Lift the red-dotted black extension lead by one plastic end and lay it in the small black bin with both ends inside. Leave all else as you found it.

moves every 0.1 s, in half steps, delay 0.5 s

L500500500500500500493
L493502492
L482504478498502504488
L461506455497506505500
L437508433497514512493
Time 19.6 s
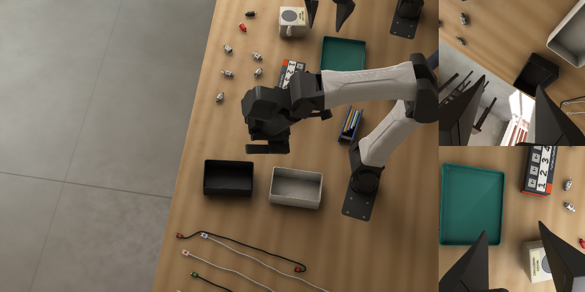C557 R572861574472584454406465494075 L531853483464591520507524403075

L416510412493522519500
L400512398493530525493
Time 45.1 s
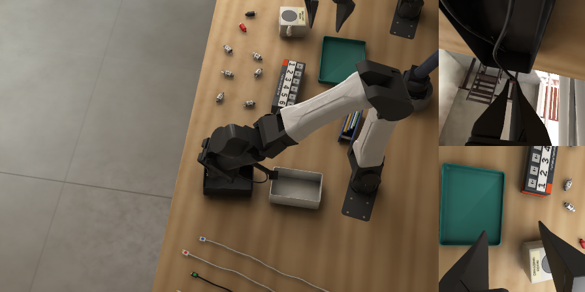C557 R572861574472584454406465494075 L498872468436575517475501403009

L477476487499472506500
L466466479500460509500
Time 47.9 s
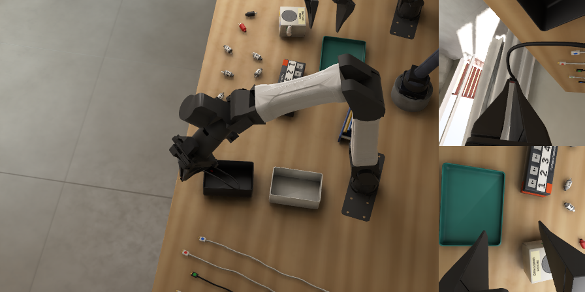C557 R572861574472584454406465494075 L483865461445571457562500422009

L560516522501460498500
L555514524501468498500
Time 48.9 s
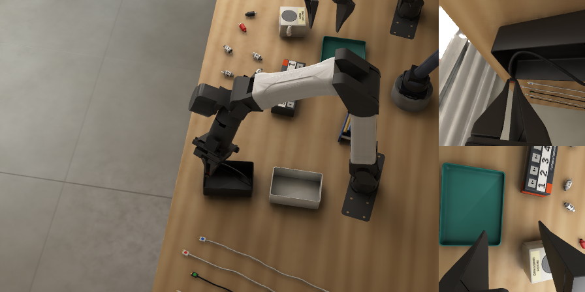C557 R572861574472584454406465494075 L498872469464575445584500446009

L502514490506534492500
L494518493510544489500
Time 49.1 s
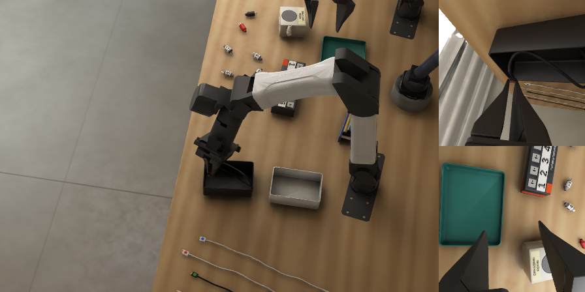C557 R572861574472584454406465494075 L498872469465575444585500447009

L490520498514552489500
L488522503514556489500
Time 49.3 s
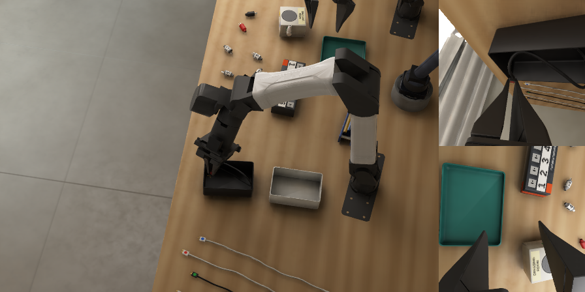C557 R572861574472584454406465494075 L498872469465575444585500448009

L486522507514560489500
L485524508514560489500
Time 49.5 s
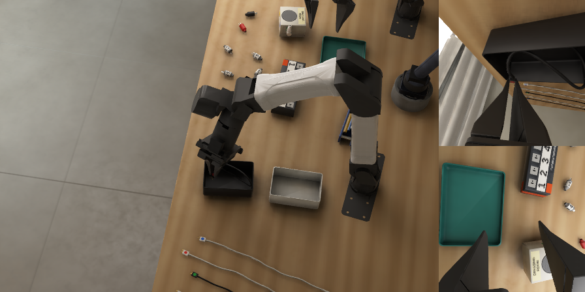C557 R572861574472584454406465494075 L500873467465576445583498444009

L484524510516560490500
L485526513516560490500
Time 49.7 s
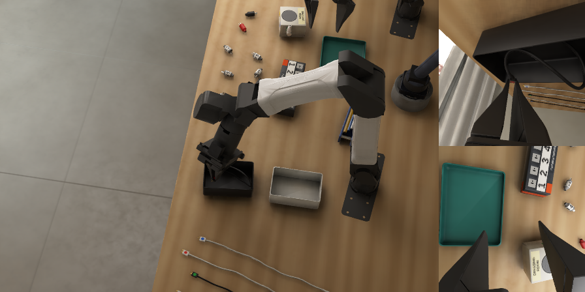C557 R572861574472584454406465494075 L500875466463579450578497437009

L487530514513552491500
L491532514510544494500
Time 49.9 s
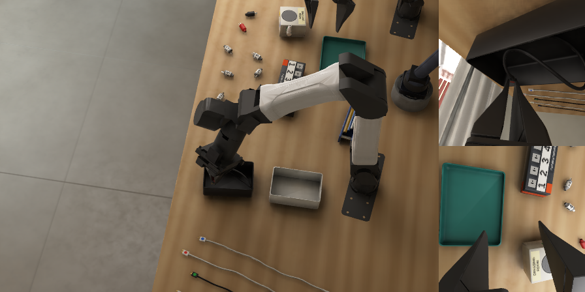C557 R572861574472584454406465494075 L500877465460582459568496426009

L492524512
hold
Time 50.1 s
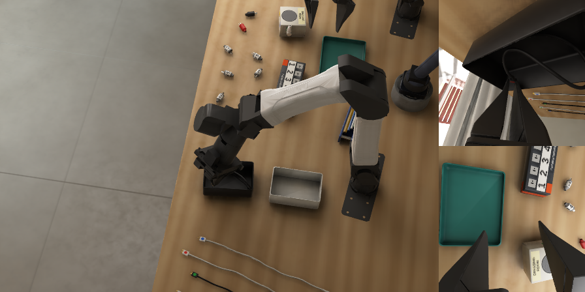C557 R572861574472584454406465494075 L500878465458584465561497421009

L493506506502512501500
hold
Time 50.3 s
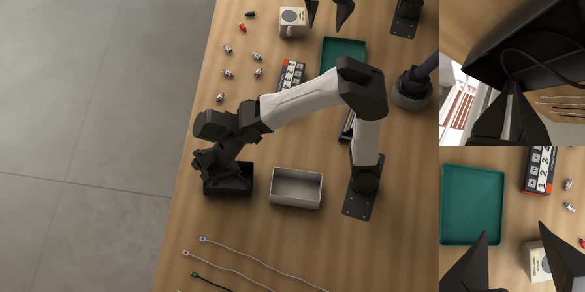C557 R572861574472584454406465494075 L499880466457586473551498414009

hold
L496502500500504500510
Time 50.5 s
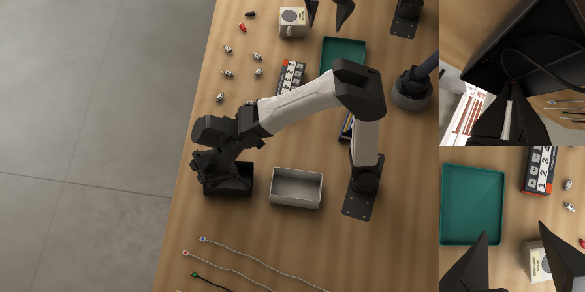C557 R572861574472584454406465494075 L499883466457587478544499410009

hold
hold
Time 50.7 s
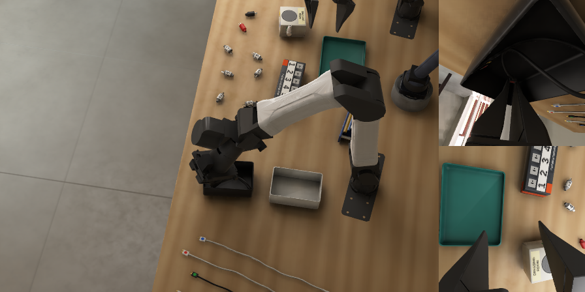C557 R572861574472584454406465494075 L499883467456588480541500409009

hold
hold
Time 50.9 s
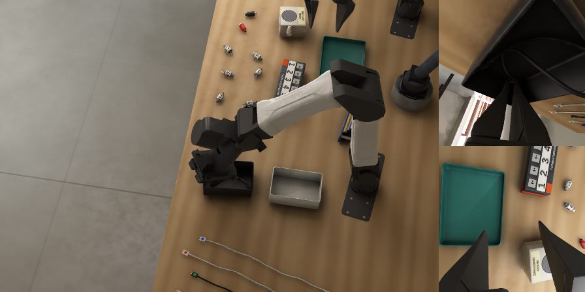C557 R572861574472584454406465494075 L499883467456588480540500408009

hold
hold
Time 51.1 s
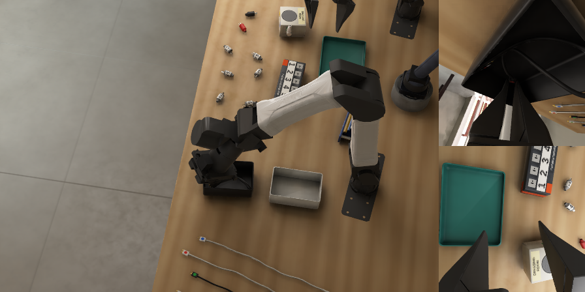C557 R572861574472584454406465494075 L499883467456588481540500408019

L496488500
L496476500
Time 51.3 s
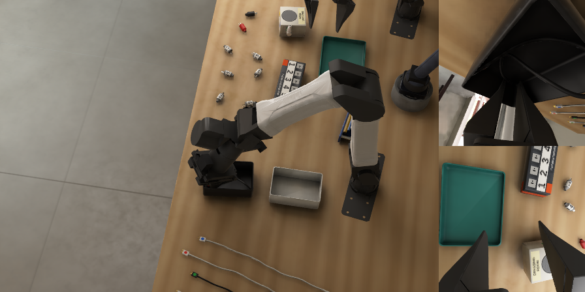C557 R572861574472584454406465494075 L499883467456588481540500408019

L497460501
L504446502500502500500
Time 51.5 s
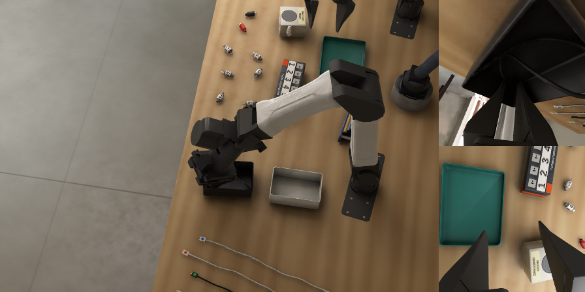C557 R572861574472584454406465494075 L499883467456588481539500408019

L508434502499502502500
L511424501496502503500
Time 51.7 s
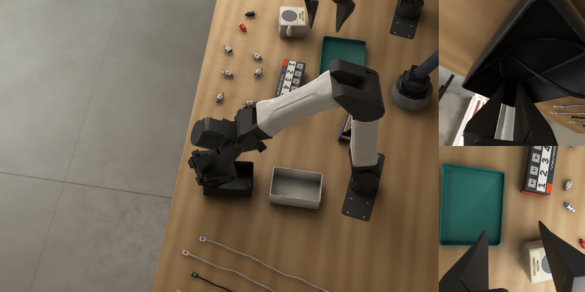C557 R572861574472584454406465494075 L498883467456588481539500408019

L514412489495502506500
L516402470492504512500
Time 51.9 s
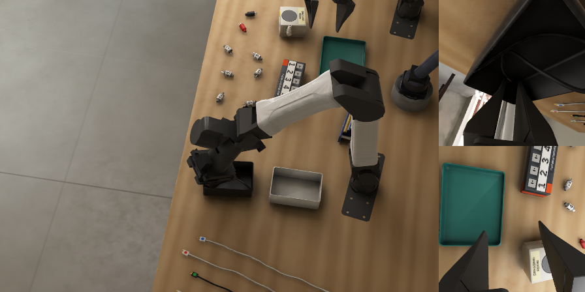C557 R572861574472584454406465494075 L497881467455587481539500408019

L517408440489506515500
L518426411488506516500
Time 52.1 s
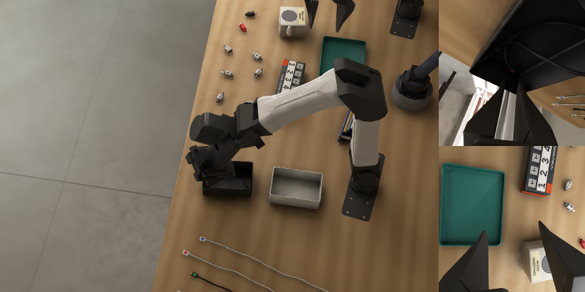C557 R572861574472584454406465494075 L496876467453586481539501408019

L515448397488510516500
L513466393488512516500
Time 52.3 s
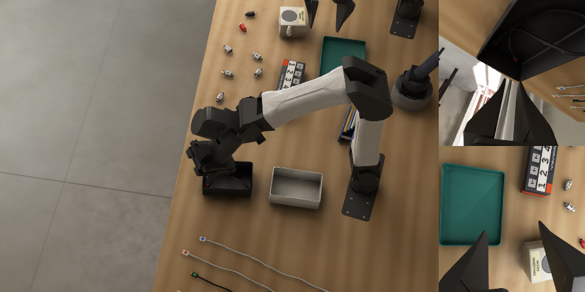C557 R572861574472584454406465494075 L496870467450585481539502408019

L505476410490514517500
L496480429492514516500
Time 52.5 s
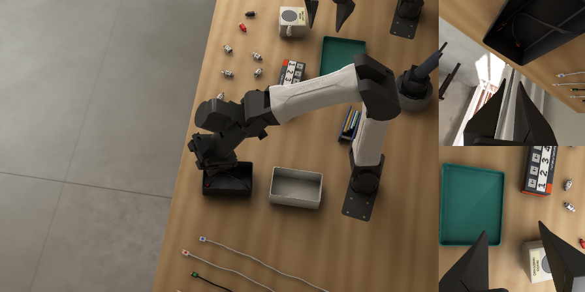C557 R572861574472584454406465494075 L497862464446582479540502408019

L489482457493514514500
hold
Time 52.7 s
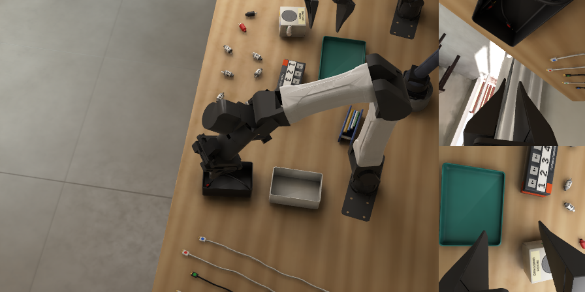C557 R572861574472584454406465494075 L499857456443579476541501409019

hold
hold
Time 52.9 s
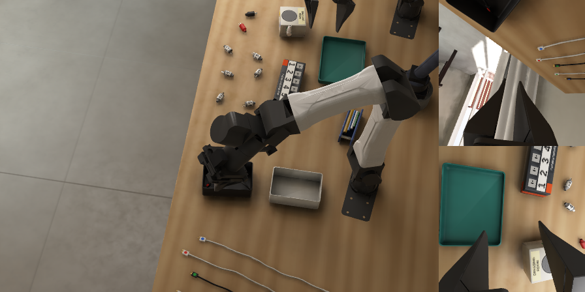C557 R572861574472584454406465494075 L501856447441577474540500408019

hold
hold
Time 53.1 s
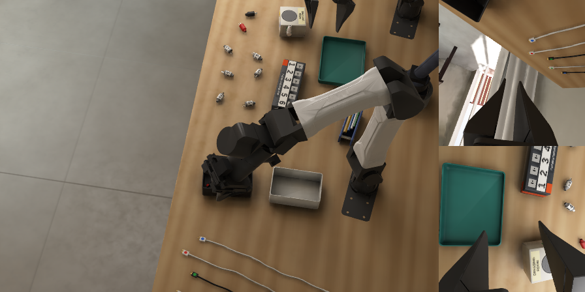C557 R572861574472584454406465494075 L501855443438574474539500408019

hold
hold
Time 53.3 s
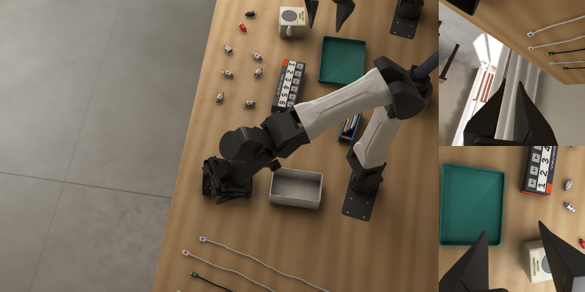C557 R572861574472584454406465494075 L500854442437573475537500407019

L496496498
hold
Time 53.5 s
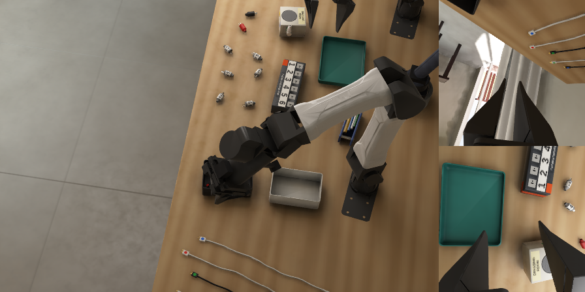C557 R572861574472584454406465494075 L500854442436573475536500407019

hold
L496496500
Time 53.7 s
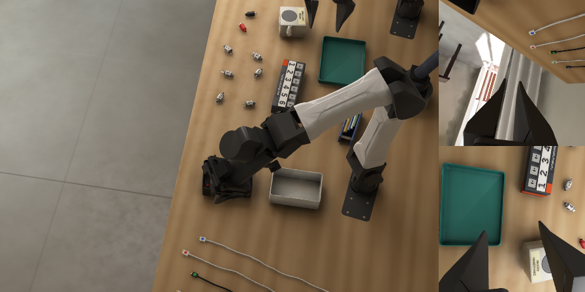C557 R572861574472584454406465494075 L500854442436573475536500407019

hold
hold
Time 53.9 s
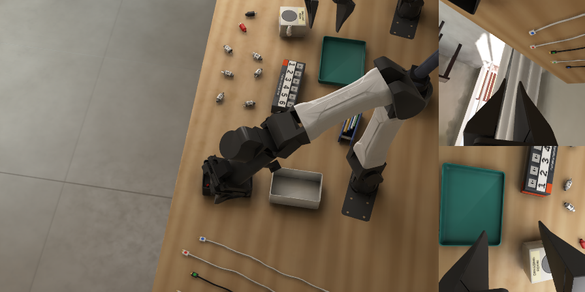C557 R572861574472584454406465494075 L500854442436573475536500407019

hold
hold
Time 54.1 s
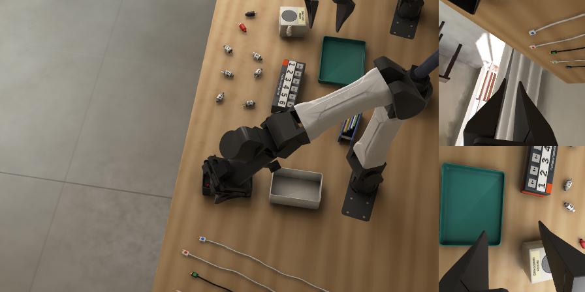C557 R572861574472584454406465494075 L500854442436573475536500407019

hold
hold
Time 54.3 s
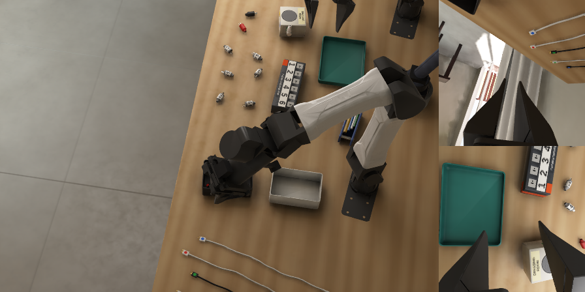C557 R572861574472584454406465494075 L500854442436573476536500407019

done
